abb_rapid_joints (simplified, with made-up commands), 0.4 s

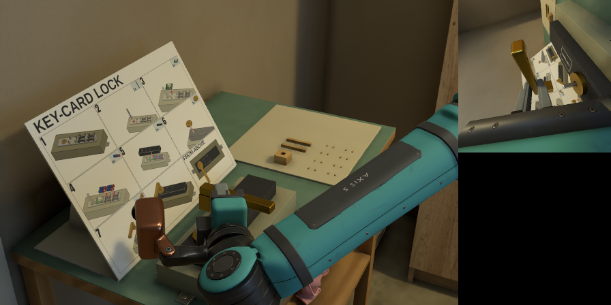R joints -48 16 97 -80 105 27, 663 353 162, 50 -86 -5, 1 6 -100, 13. Camera 321 1074 701, 36 -79 -50, -92 -40 -2
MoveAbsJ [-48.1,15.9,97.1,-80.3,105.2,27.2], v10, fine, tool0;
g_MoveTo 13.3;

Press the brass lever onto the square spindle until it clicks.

MoveAbsJ [-48.9,17.6,97.3,-81.8,106.8,25.9], v50, fine, tool0;
g_MoveTo 0.0;
